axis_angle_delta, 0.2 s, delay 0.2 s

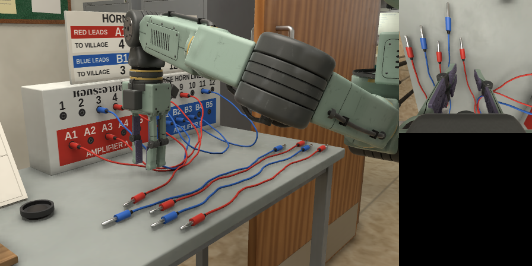R 600 252 81, 0 5 -100, 100 4 0, 38. Base. Camera 31 767 324, 62 -74 -25, -77 -64 -1

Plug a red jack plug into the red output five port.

position: -0.6 1.3 -2.7; rotation: 0.00 0.00 1.00 3.0
base: 0.0 0.0 0.0
